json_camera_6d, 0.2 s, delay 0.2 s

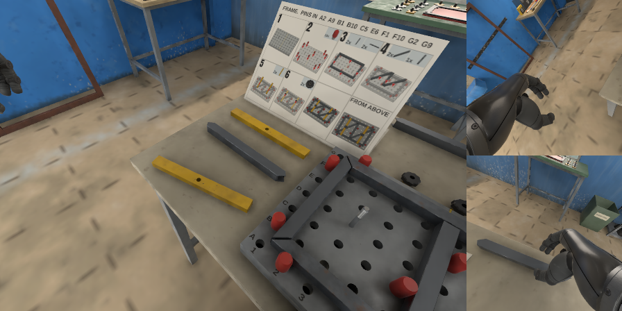R 618 -52 537, -28 46 84, 71 -49 50, 40, tips 15 19 124, 24 74 126, 7 74 125, -10 40 66, -22 39 60. L -389 -101 371, 0 67 74, 29 71 -64, 40, tips 15 -19 125, 24 -74 125, 6 -74 126, -10 -40 66, -22 -39 59. Base. Head 0 41. Camera 441, 0 -67 -74
{"right": {"position": [0.618, -0.052, 0.537], "rotation": [-0.641, -0.743, 0.189, 0.714, -0.487, 0.503], "gripper": 0.040, "thumb": [0.015, 0.019, 0.124], "index": [0.024, 0.074, 0.126], "middle": [0.007, 0.074, 0.125], "ring": [-0.010, 0.040, 0.066], "little": [-0.022, 0.039, 0.060]}, "left": {"position": [-0.389, -0.101, 0.371], "rotation": [0.958, -0.211, 0.195, 0.288, 0.713, -0.639], "gripper": 0.040, "thumb": [0.015, -0.019, 0.125], "index": [0.024, -0.074, 0.125], "middle": [0.006, -0.074, 0.126], "ring": [-0.010, -0.040, 0.066], "little": [-0.022, -0.039, 0.059]}, "base": [0.000, 0.000, 0.000], "head": [0.000, 0.709]}

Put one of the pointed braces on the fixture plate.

{"right": {"position": [0.595, -0.065, 0.558], "rotation": [-0.702, -0.574, 0.421, 0.710, -0.519, 0.476], "gripper": 0.036, "thumb": [0.015, 0.021, 0.124], "index": [0.024, 0.073, 0.125], "middle": [0.007, 0.073, 0.125], "ring": [-0.010, 0.041, 0.066], "little": [-0.021, 0.039, 0.060]}, "left": {"position": [-0.389, -0.101, 0.371], "rotation": [0.958, -0.212, 0.194, 0.288, 0.712, -0.640], "gripper": 0.040, "thumb": [0.015, -0.019, 0.125], "index": [0.024, -0.074, 0.125], "middle": [0.006, -0.075, 0.126], "ring": [-0.010, -0.040, 0.066], "little": [-0.021, -0.039, 0.059]}, "base": [0.000, 0.000, 0.000], "head": [0.002, 0.709]}
